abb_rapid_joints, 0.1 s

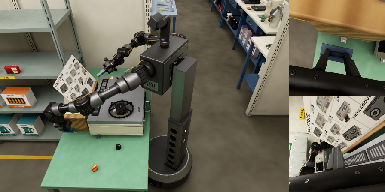R joints 81 5 -96 100 -12 -25 -25, 507 226 1187, 31 89 -34, 27 -43 -86, 0. L joints 60 62 -69 44 -73 15 9, 492 626 947, 18 -29 -94, -86 -51 0, 39. Torso joints 886. Base. Camera -584 1109 2120, 45 -61 -65, -82 -57 -4
T_ROB_R: MoveAbsJ [81.2,5.4,-96.4,99.8,-12.0,-25.2,-24.8], vmax, fine, tool0;
T_ROB_R: g_MoveTo 0.0;
T_ROB_L: MoveAbsJ [59.7,62.3,-68.8,43.5,-72.6,14.6,9.2], vmax, fine, tool0;
T_ROB_L: g_MoveTo 38.6;
Set_torso [885.8];
Set_base [0.0,0.0,0.0];

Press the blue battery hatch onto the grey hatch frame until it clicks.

T_ROB_R: MoveAbsJ [81.2,5.3,-96.4,99.8,-12.1,-25.2,-24.8], vmax, fine, tool0;
T_ROB_L: MoveAbsJ [60.3,62.9,-68.4,44.6,-73.6,14.3,9.6], vmax, fine, tool0;
T_ROB_L: g_MoveTo 0.5;
Set_base [-0.1,0.0,0.0];
